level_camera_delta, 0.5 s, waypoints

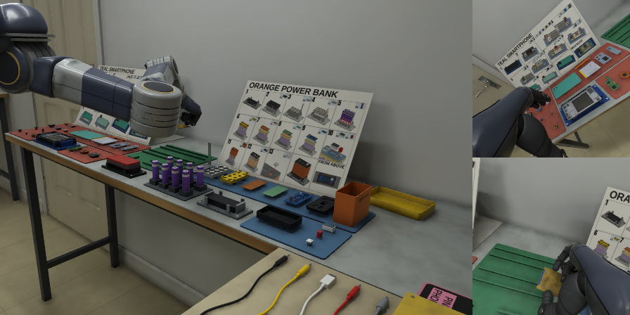R -169 258 1167, -26 92 29, 73 -1 68, 23, tips 17 20 107, 17 72 108, 6 45 64, -10 43 57, -22 41 52. L -773 148 1336, 0 100 0, -64 0 -76, 96, tips 15 12 123, 21 -106 124, 4 -106 125, -13 -107 122, -28 -104 102. Base. Camera 385, 1 29 96, 100 -3 0

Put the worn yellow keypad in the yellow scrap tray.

R633492366500520501485t500504499i501496499m500500500r500500500l501500500 L500500500500500500500 B500500500
